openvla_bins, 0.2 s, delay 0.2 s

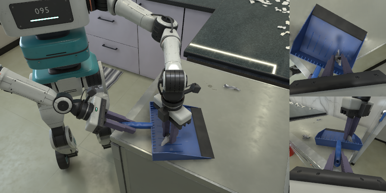R -48 113 882, 86 36 37, 3 69 -72, 22. L 88 142 845, 2 72 69, 60 55 -59, 26. Camera 728, -2 -72 -69

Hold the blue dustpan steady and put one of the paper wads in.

128 128 128 128 128 128 0 128 129 128 128 128 128 99
